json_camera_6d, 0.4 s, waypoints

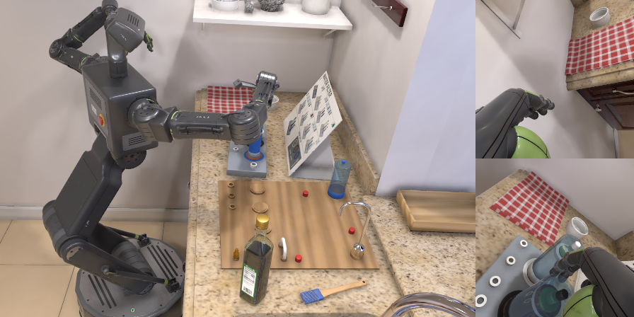R 76 -169 1773, -7 82 56, 3 -56 83, 66, tips 15 6 125, 24 87 126, 6 87 126, -10 40 66, -22 39 60. L -439 -476 1991, -6 82 57, -83 27 -48, 96, tips 15 12 123, 21 -106 124, 4 -106 125, -13 -107 122, -28 -104 102. Base. Camera 1022, 7 -82 -57
{"right": {"position": [0.076, -0.169, 1.773], "rotation": [-0.997, -0.077, -0.015, 0.031, -0.560, 0.828], "gripper": 0.066, "thumb": [0.015, 0.006, 0.125], "index": [0.024, 0.087, 0.126], "middle": [0.006, 0.087, 0.126], "ring": [-0.010, 0.040, 0.066], "little": [-0.022, 0.039, 0.060]}, "left": {"position": [-0.439, -0.476, 1.991], "rotation": [0.552, 0.500, -0.668, -0.832, 0.272, -0.484], "gripper": 0.096, "thumb": [0.015, 0.012, 0.123], "index": [0.021, -0.106, 0.124], "middle": [0.004, -0.106, 0.125], "ring": [-0.013, -0.107, 0.122], "little": [-0.028, -0.104, 0.102]}, "base": [0.000, 0.000, 0.000]}

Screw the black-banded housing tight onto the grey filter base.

{"right": {"position": [0.077, -0.168, 1.774], "rotation": [-0.893, 0.197, -0.405, -0.445, -0.534, 0.719], "gripper": 0.066, "thumb": [0.015, 0.006, 0.125], "index": [0.024, 0.087, 0.126], "middle": [0.006, 0.087, 0.126], "ring": [-0.010, 0.041, 0.066], "little": [-0.021, 0.039, 0.060]}, "left": {"position": [-0.438, -0.476, 1.992], "rotation": [0.552, 0.499, -0.668, -0.832, 0.271, -0.484], "gripper": 0.096, "thumb": [0.015, 0.012, 0.123], "index": [0.021, -0.106, 0.124], "middle": [0.004, -0.106, 0.125], "ring": [-0.013, -0.107, 0.122], "little": [-0.028, -0.104, 0.102]}, "base": [0.000, 0.000, 0.000]}
